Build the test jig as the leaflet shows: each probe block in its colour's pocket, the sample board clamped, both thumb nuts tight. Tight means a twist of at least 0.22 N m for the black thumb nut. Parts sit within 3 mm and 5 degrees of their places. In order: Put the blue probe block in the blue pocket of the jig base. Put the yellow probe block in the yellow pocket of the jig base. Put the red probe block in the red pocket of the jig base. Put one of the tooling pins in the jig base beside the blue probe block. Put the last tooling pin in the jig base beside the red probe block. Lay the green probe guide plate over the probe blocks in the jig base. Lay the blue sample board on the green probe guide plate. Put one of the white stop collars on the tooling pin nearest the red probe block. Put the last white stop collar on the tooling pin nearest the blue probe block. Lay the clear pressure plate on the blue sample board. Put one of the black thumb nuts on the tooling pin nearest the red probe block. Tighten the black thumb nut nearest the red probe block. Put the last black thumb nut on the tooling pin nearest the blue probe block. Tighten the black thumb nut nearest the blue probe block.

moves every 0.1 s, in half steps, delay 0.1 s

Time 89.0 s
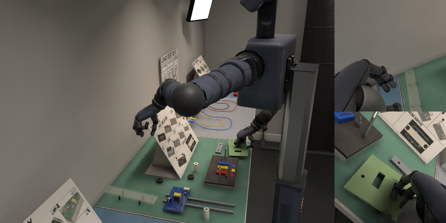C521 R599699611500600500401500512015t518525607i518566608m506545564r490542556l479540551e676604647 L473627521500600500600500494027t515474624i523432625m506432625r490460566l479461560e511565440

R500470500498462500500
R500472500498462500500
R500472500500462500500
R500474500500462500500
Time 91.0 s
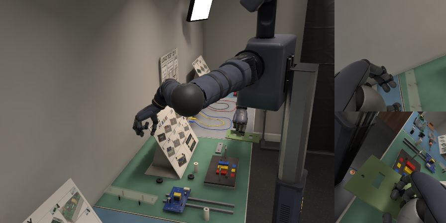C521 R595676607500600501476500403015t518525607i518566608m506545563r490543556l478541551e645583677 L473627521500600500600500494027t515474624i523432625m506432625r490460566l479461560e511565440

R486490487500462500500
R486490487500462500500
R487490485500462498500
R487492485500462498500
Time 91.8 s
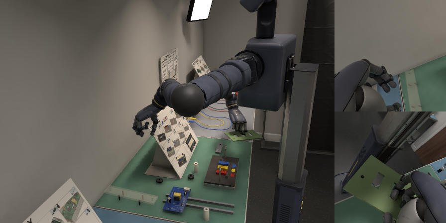C521 R589672602500600500533500405015t517525607i518566608m506545563r490543556l478541551e623590678 L473627521500600500600500494027t515474624i523432625m506432625r490460566l479461560e511565440

R485494483500462500500
R485494483500462500500
R483494482500462500500e430508483
R483496482500462498500e428506480
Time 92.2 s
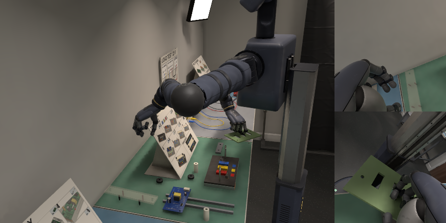C521 R586671598499600500558501419015t517525607i518566608m506545563r490543556l478541551e609593676 L473627521500600500600500494027t515474624i523432625m506432625r490460566l479461560e511565440

R483496482500462498500e431508477
R483496481498462500500e434508473
R480496478500462500500
R480496478500462500500
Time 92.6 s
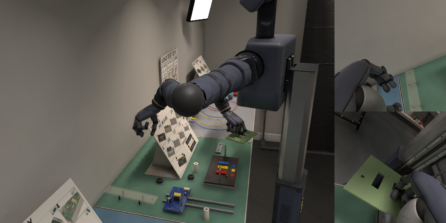C521 R582670594500600500579500438015t517525607i518566608m506545563r490543556l478541551e594594671 L473627521500600500600500494027t515474624i523432625m506432625r490460566l479461560e511565440

R476496475500462500500
R473498470500462500500
R461498458500470500500
R443500438500486500500
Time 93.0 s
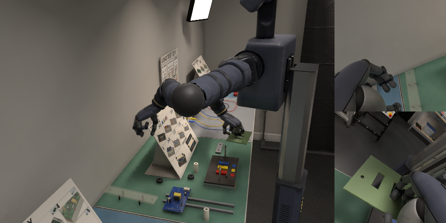C521 R577670589500600500593500463015t517525607i518566609m506545563r490543556l478541551e580596663 L473627521500600500600500494027t515474624i523432625m506432625r490460566l479461560e511565440

R429502423500496500500
R426506419
R426512419e441514413
R428522421e448514411
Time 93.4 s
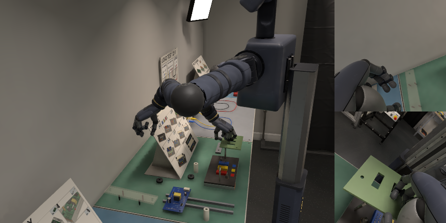C521 R561671572500600500595500470015t517525607i518566609m506545563r490543556l478541551e562601643 L473627521500600500600500494027t515474624i523432625m506432625r490460566l479461560e511565440

R445540438
R470560468e502546447
R490566490e524556468
R500556500e532554480
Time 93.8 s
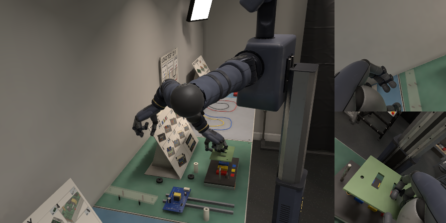C521 R551681561501600500595499470015t517525607i518566609m506545563r490543556l478541551e561609630 L473627521500600500600500494027t515474624i523432625m506432625r490460566l479461560e511565440

R504536503e525536488
R502516502e511516496
R500504500
R500500500
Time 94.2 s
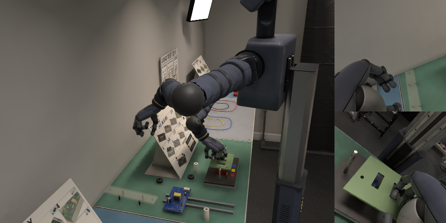C521 R551687561500600500595500470015t517525607i518566609m506545563r490543556l478541551e564614628 L473627521500600500600500494027t515474624i523432625m506432625r490460566l479461560e511565440

hold
R502502502502500498500
R502506500505500497500e502510488
R502510500505500495500e507516483
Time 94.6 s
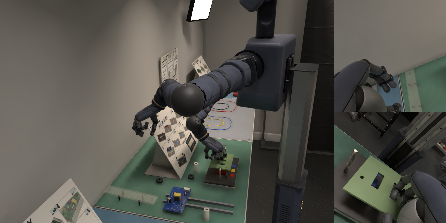C521 R551688561500600500595500470015t517525607i518566609m506545563r490543556l478541551e564614628 L473627521500600500600500494027t515474624i523432625m506432625r490460566l479461560e511565440

R502512500505498495500e507516483
R502512500507498495500e506514481
R502510500507500495500e506514481
R502510500505500497500e507514483
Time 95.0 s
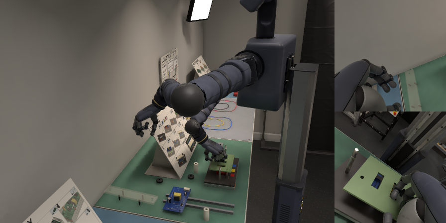C521 R551690561504600505595498470015t517525607i518566609m506545563r490543556l478541551e565618624 L473627521500600500600500494027t515474624i523432625m506432625r490460566l479461560e511565440

R502512500e509514487
R502512500e510514492
R502510500e510514492
R500510500t500514494i503483491e510514492
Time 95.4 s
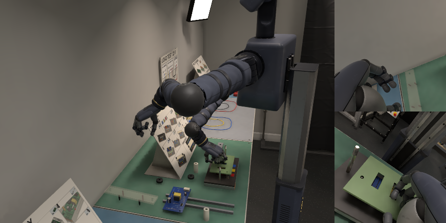C521 R552693561505600507595497470015t517525607i518566609m506545563r490543556l478541551e567620621 L473627521500600500600500494027t515474624i523432625m506432625r490460566l479461560e511565440

R500510500e510514490
R500508500e508510491
hold
hold
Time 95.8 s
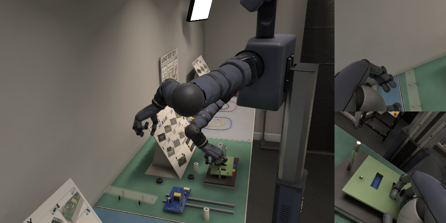C521 R552695561505600507595497470015t517525607i519566609m506545563r490543556l478541551e569623620 L473627521500600500600500494027t515474624i523432625m506432625r490460566l479461560e511565440

hold
Rt500507497i500491496
Rt500500499i500499500
Rt500498500i500501500
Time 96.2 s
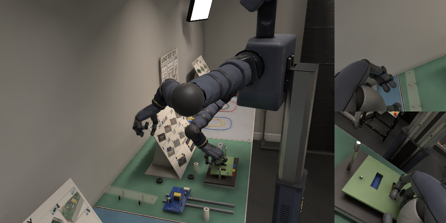C521 R552695561505600507595497470015t517525607i518566609m506545563r490543556l478541551e569623620 L473627521500600500600500494027t515474624i523432625m506432625r490460566l479461560e511565440

Rt499497500i500503500
Rt499496500i500505500
Rt499495500i499508500m500499503r500499502l500499501
Rt500498500i498508500m500499506r500496504l500499503
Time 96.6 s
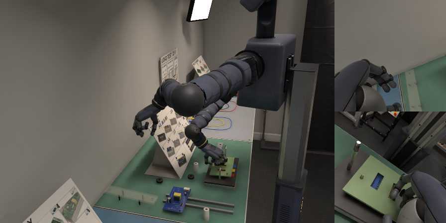C521 R552695561505600507595497470019t516522607i519568608m506545563r490543556l478541551e569623620 L473627521500600500600500494027t515474624i523432625m506432625r490460566l479461560e511565440

Ri498506500r500499505l501498506
Ri498504500m500500506r500499503l500500504
Rt500500499i498502500m500499505r500501504l501500502
Rm500499505r500500504l500500502
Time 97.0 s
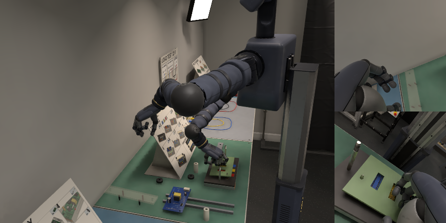C521 R552695561505600507595497470025t516520607i517576607m506544569r490541561l478540556e569623620 L473627521500600500600500494027t515474624i523432625m506432625r490460566l479461560e511565440

Ri499500500
Ri499499500r500500502l500500502
R503492507r500500502l501500502 L502506498500506500500t500510500i500491500m500491500
R503476517500502500500i499498500r500499501e510502522 L503518496500518500500m500490500
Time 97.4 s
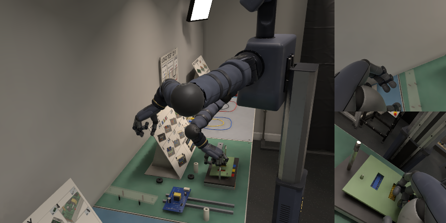C521 R552695561505600507595497470024t516520606i516576607m506543574r490541564l478540558e569623620 L473627521500600500600500494027t515474624i523432625m506432625r490460566l479461560e511565440

R504460533500514500500i500498500r500499501e520500547 L507530495500530500500
R508454552500530500500 L513534494500540500500
R509454569500546500500 L520536494500550500500
R512454578500558500500 L526536493500558500500
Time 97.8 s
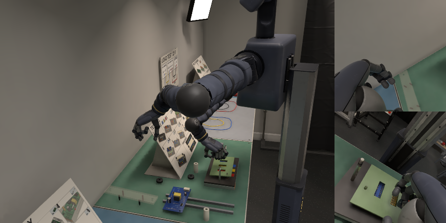C521 R553686570506600506590497456023t516520606i516574607m506543574r490540566l479539559e577622635 L475634520500600500595500469046t515483624i523424625m506423625r490460566l479461560e518564435

R512454578498564500500 L530536492500562500500e542490473
R510458573498566502500e594494585 L528534491502564500500e536494480
R510462567500566500500e596490571 L524534490502564498500
R508466563500566500500 L518532489500564500500
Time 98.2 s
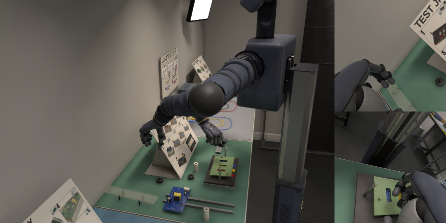C521 R555677586507600502560497420023t516520606i516574607m506543574r490540566l479539559e596620654 L481641518500600500571500430046t515484624i523424625m506422625r490460566l479461560e525562431

R507468558500562500500 L516530491500562500500
R506472552500558502500 L513526494500556500500
R507474548500554502500 L513524496500554500500
R509474549500554500500 L513526494500556500500
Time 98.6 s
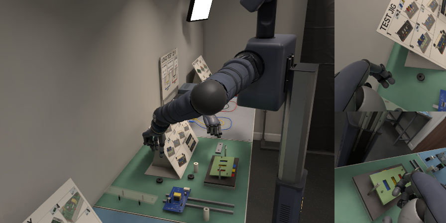C521 R557670598506600499519498402023t516520606i516574607m506543574r490540566l479539559e614615664 L484648516500600499535499406046t515484624i523424625m506422625r490460566l479461560e523561432

R507472548500558500500 L515526495502558500500
R507472550502562502500 L517528495502562500500
R508472552502564502500 L517528495500566500500
R508470554500566500500 L515528495500566500500
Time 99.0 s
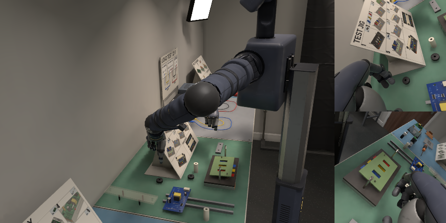C521 R558664608504600497475498403023t516520606i516574607m506543574r490540566l479539559e632607669 L487654515500600500492500400046t515484624i523424625m506422625r490460566l479461560e518565435

R508470554500566500500 L515528495500566500500
R508472552502566502500 L516530493500566500500
R506472552502566502500 L516530493500566500500
R506472554502566500500 L516530493500566500500
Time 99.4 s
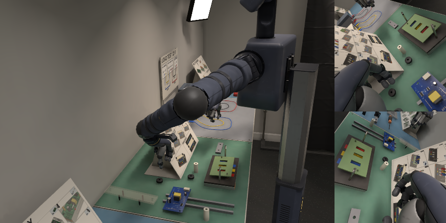C521 R560658619502600496436498423023t516520606i516574607m506543574r490540566l479539559e644598671 L490659514500600500451500413046t515484624i523424625m506422625r490460566l479461560e512568440

R506472556502566500500 L518532493500566500500
R503472558502566500500 L518534493498564500500
R501474561500568500500 L517534495498564500500
R498476565500568500500 L518534493500566500500
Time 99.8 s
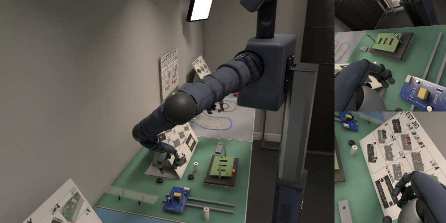C521 R561652631500600497407499462023t516520606i516574607m506543574r490540566l479539559e655587672 L494666512500600500416500446046t515484624i523424625m506422625r490460566l479461560e505574447

R497476569502566498500 L518536491500566500500e470524541
R497476571502566498500 L520538492498564500500e472520539
R496474575502568500500 L518538493498560502500e474522542
R496472575502568500500 L520540494500554500500
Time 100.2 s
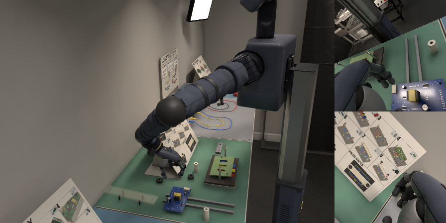C521 R560647645499600498401499511023t516520606i516574607m506543574r490540566l479539559e659580672 L498674511500600500400500492046t515484624i523424625m506422625r490460566l479461560e498580455

R497468577500568498500 L517538495500548500500
R502462576500566498500 L513538494500534500500
R506458573500564498500 L507536497500520500500
R517454558502558498500 L505526497
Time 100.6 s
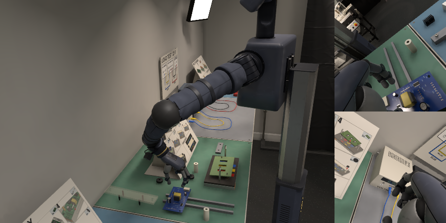C521 R560640662498600499418499557023t516520606i516574607m506543574r490540566l479539559e658580673 L501682510500600500404500527046t515484624i523424625m506422625r490460566l479461560e495585462

R531450539500550498500
R534454525500538498500 L500500500
R529464520501528496500
R518480514500516498500
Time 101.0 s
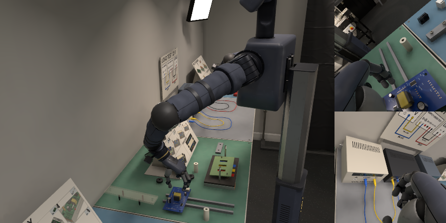C521 R565630672498600500444499583023t516520606i516574607m506543574r490540566l479539559e658576673 L502686509500600500405500530046t515484624i523424625m506422625r490460566l479461560e495587464

R507492507
hold
hold
L500514500
